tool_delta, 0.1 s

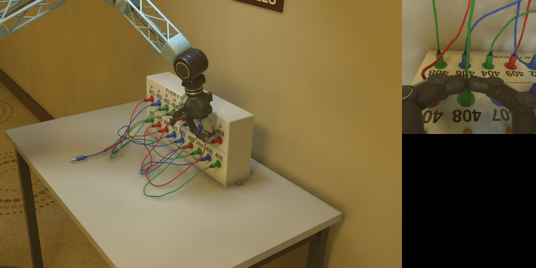R 18 724 1493, 13 98 18, -60 -7 80, 0, tips 0 -15 157, 30 124 157, 0 8 160, -30 124 157. Base. Camera 888, 1 43 90, 100 -3 0

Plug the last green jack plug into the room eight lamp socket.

R485501501500500499501t500502499i500500500m500494496r500500500 B500500500
